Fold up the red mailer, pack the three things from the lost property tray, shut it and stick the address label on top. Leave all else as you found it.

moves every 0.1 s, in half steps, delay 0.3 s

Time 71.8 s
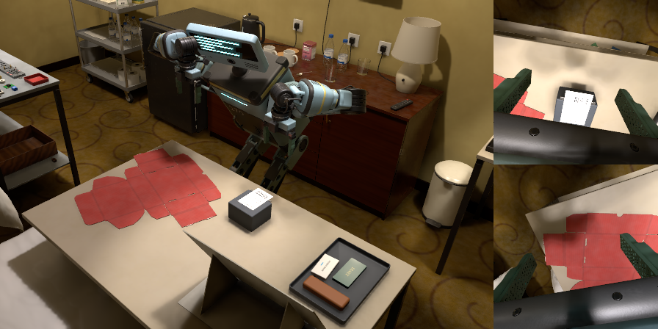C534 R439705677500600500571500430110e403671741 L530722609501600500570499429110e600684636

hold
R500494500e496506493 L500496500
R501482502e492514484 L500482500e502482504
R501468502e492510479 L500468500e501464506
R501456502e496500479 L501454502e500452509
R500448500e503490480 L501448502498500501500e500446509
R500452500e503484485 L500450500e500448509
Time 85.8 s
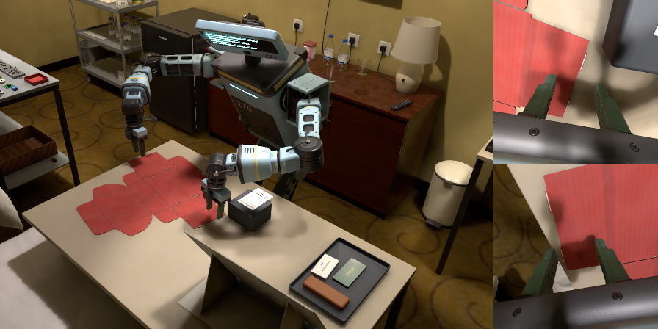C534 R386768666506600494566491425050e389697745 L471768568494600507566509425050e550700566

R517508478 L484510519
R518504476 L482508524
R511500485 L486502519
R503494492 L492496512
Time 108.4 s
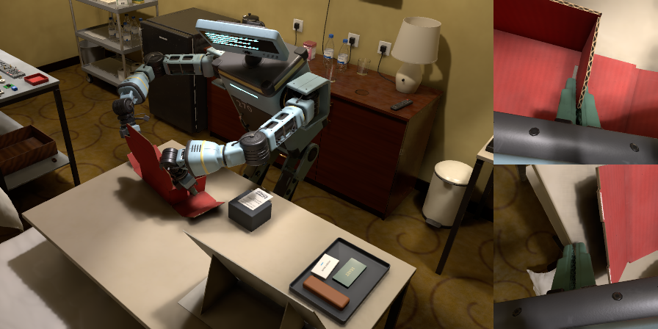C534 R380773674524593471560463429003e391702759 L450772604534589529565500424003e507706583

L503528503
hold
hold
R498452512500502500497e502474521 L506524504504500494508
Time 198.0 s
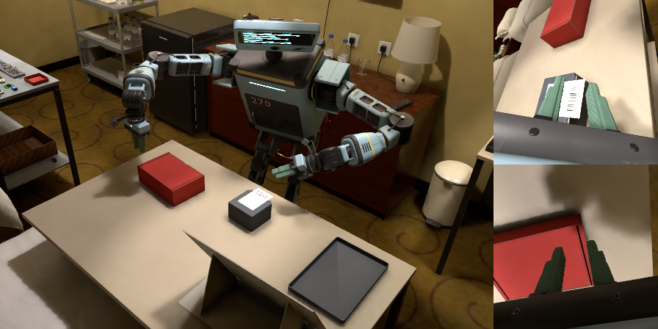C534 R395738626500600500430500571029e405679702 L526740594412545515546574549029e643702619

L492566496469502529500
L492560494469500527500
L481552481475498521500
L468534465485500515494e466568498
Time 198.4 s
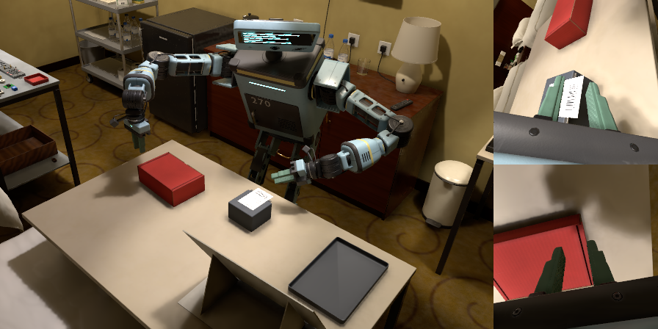C534 R395738626500600500430500571029e405679702 L525747594407535511537585539029e644707620

L464518464492500508500e462554494
L473508473496500502472e472530493
L485500485e484510493
Le494504496
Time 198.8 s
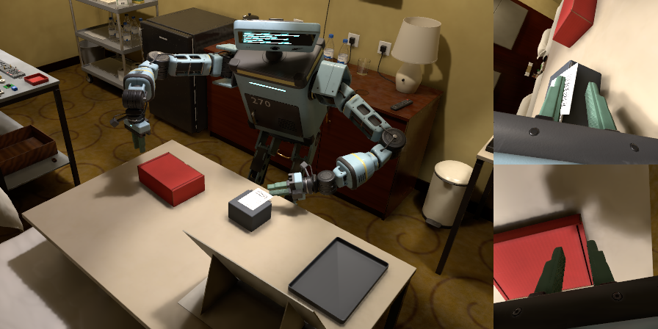C534 R395738626500600500430500571029e405679702 L520757589403523506524594526023e640721621

L498504496502498498500
hold
L500504498
L502494500
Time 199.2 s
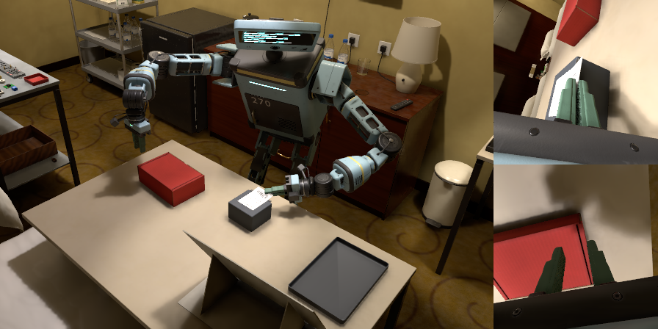C534 R395738627500600500430500571029e405679702 L518756586403522506522595524003e636725620

L508480508e514488505
L517468517e525486513
L532452533e541472522
L542442542
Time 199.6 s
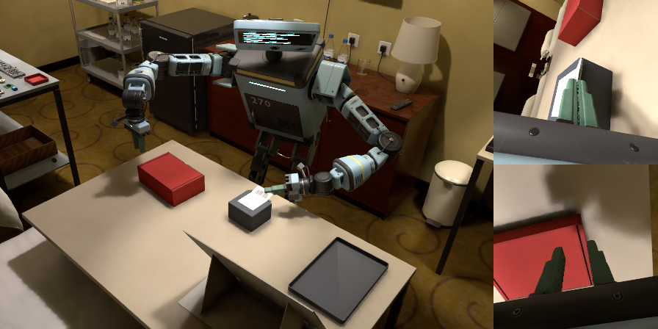C534 R395738626500600500430500571029e405679702 L517754586403522506523594524000e636724620

L532456535
L513480517
hold
hold
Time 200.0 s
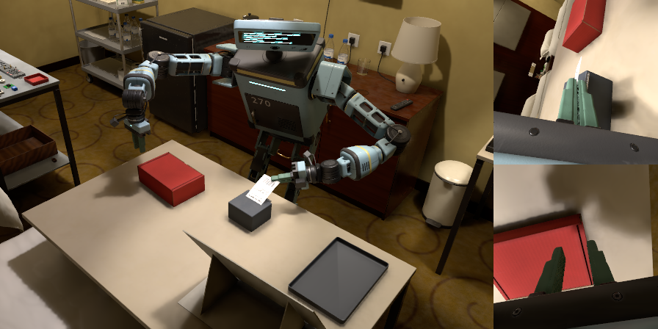C534 R395738626500600500430500571029e405679702 L525744593403523505524594525000e644718624

hold
hold
hold
hold
hold
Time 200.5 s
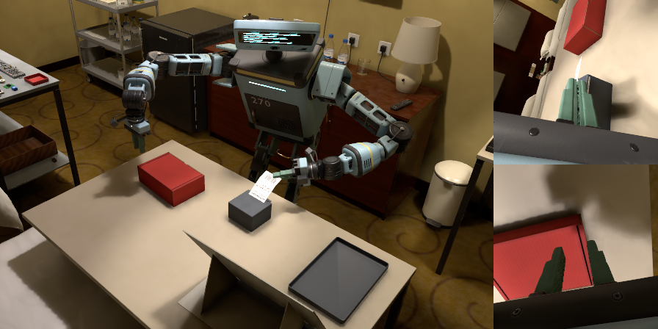C534 R395738626500600500430500571029e405679702 L525743594403523506524594525000e646716625

L461486512
L419472526
L401464533
L405466530
L417476528500502500500
L427488523
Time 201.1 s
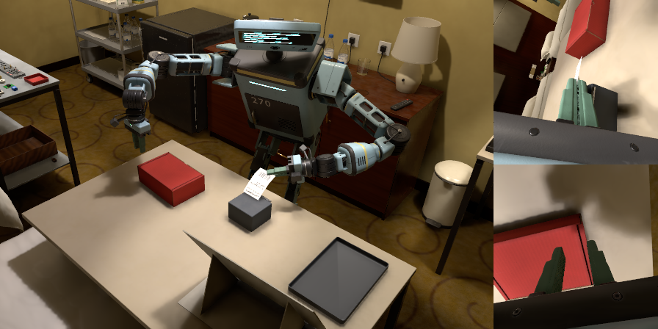C534 R395738626500600500430500571029e405679702 L517740597403523506524594525000e641717621

L431496521
L437496521
L445498519e428410457
L451500516e433430469
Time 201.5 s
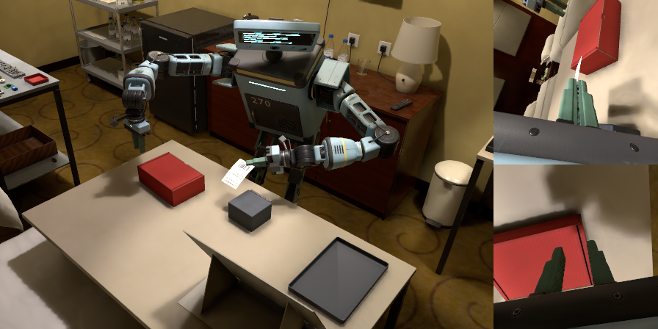C534 R395738626500600500430500571029e405679702 L498735603403523507524594525000e627712610

L445504517e425446475
L425502523e401450479
L407502530e383452483
L397502533e375462492
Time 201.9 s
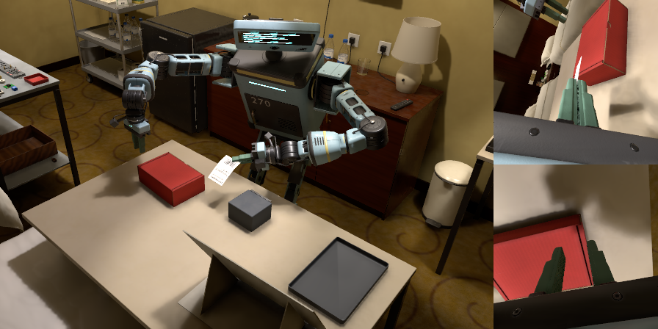C534 R395738626500600500430500571029e405679702 L486734607403523507524594525000e612697601

L399504533e380474502
L399500535500500500500e388482509
R510502496 L399500535e391492517
R533512480 L399502535500502500500e393494525
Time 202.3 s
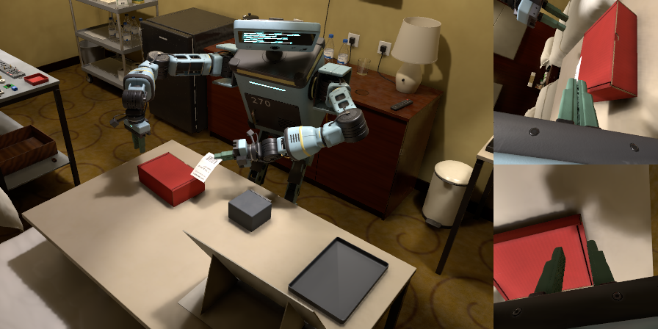C534 R395738626500600500430500571029e405679702 L467735613403523507524594525000e589688597

R554516465 L403502532e405504528
R566524463 L417526530e417528528
R564524463500498500500 L437538523e435538525
R562528463 L466540512
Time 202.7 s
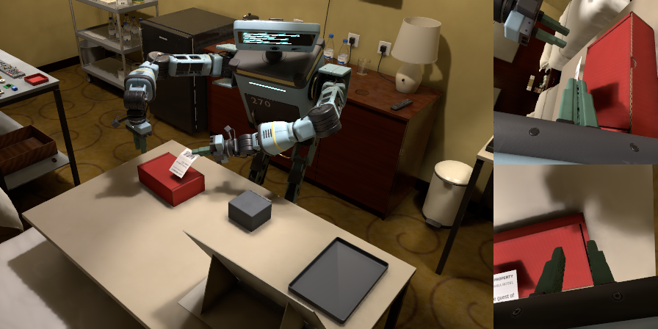C534 R398738625500600500430500571029e406679701 L445735620403523508524594524000e565686601

R555536467 L492534504
R541554476 L506532504
R525560485 L506522504
R512554493 L504514502
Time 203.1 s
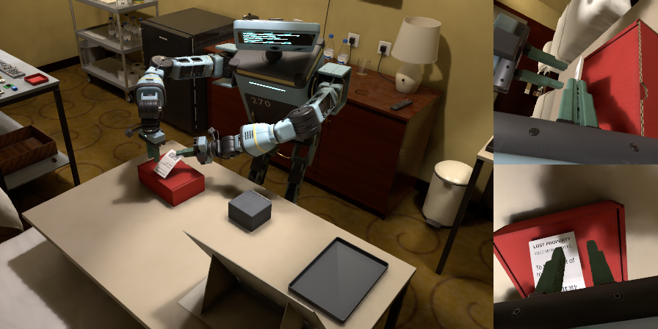C534 R412744617500600500429500571029e410681693 L432741625403523508524594524000e552692606

R502534498
R500516500
hold
hold
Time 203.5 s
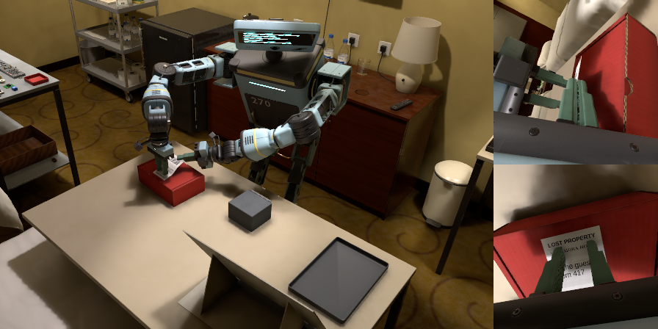C534 R418755613500600501429500571029e413687688 L433747626403523508524594524000e552696606

L500496502500500500510
L502494502500500500516
L502494504
L506498502
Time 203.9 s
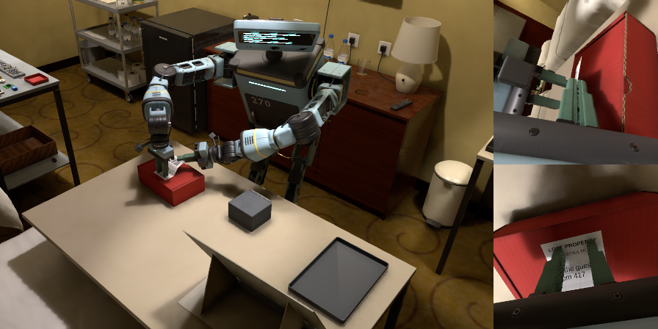C534 R418756613500600500429500571030e413688688 L433747626403523508525594524000e552697606

L530496505
L558490501500500500515
R502498504 L573480469502504500500
R504488506 L569476439504506500516
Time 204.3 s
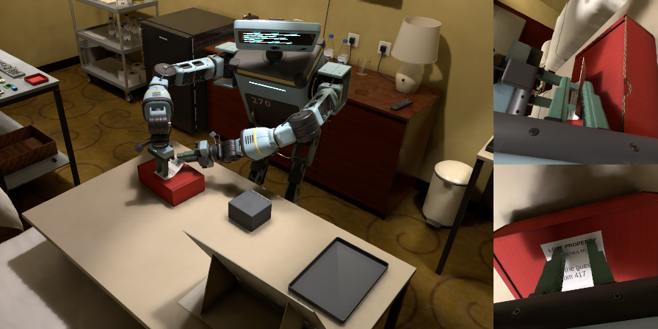C534 R418756613499600500429500571030e413688688 L433746626403523508525594524016e552695606

R506488508 L551482442506508500500
R508494510 L530488467508510500500e566558489
R509500512 L519494477508510500500
R508500510 L515496477506508500500
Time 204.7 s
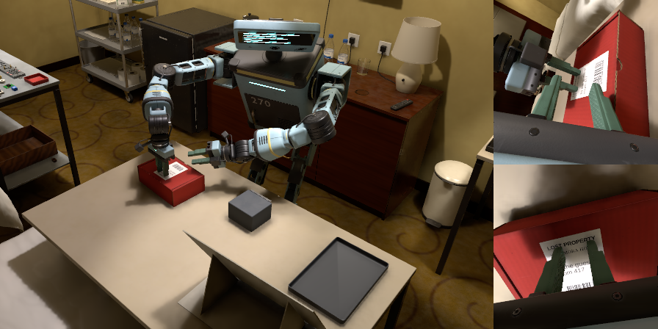C534 R419756614500600500429500571029e413687689 L447742620403523510525593525045e567694600

R510500510 L519498471506506498500
R510502510 L521496473506508500500
R509502512 L521494477506508500500
R508506508 L527492469510512500514
